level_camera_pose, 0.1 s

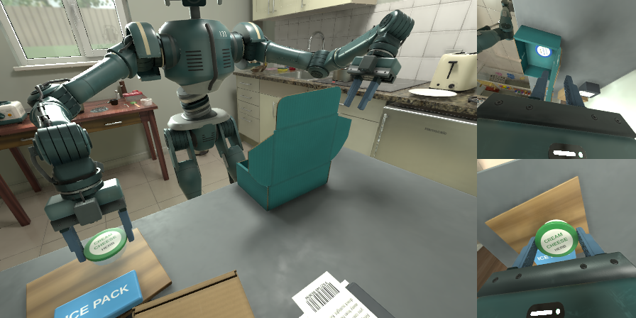R -277 340 301, 7 99 -12, 85 0 53, 75. L 318 161 604, -43 87 -25, 53 2 -85, 32. Base. Camera 1203, -2 47 88, 100 4 0
R431585325507599488585500553075 L579540401457587475553502415032 B500500500

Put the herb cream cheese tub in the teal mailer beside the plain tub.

R431572326507599488585500553071
